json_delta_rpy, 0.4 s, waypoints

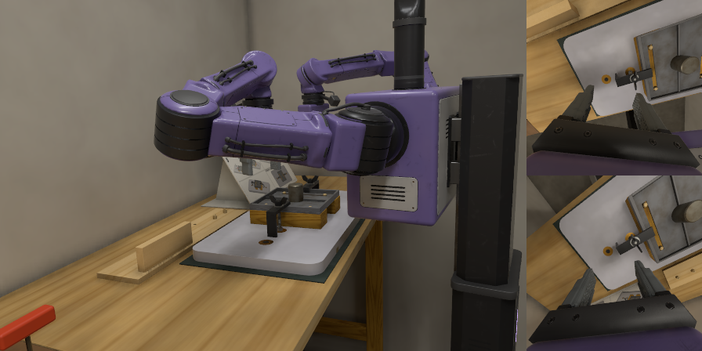R 381 -221 191, 0 1 -100, 20 98 0, 70. L 340 141 192, 0 0 -100, -34 -94 0, 70. Base. Camera -186 945 363, 54 -82 -20, -84 -54 -6

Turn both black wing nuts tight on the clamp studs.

{"done": true}
